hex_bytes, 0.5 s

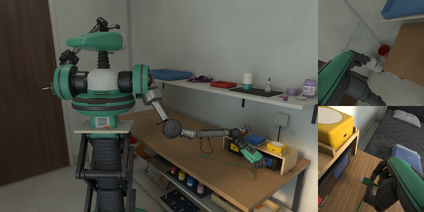R 518 602 979, 28 94 21, 58 0 -81, 5, tips 17 32 106, 18 60 108, 6 44 67, -10 42 59, -21 41 54. L -364 10 1589, 0 100 0, -2 0 -100, 96, tips 15 12 123, 21 -106 124, 4 -106 125, -13 -107 122, -28 -104 102. Base. Camera 636, 0 26 97, 100 1 0

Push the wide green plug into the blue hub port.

9CD8668947E1879834F8F800800800800800800800800800800800800800800800800800800800800800000800800800800800800800800800800800800800800800800800800
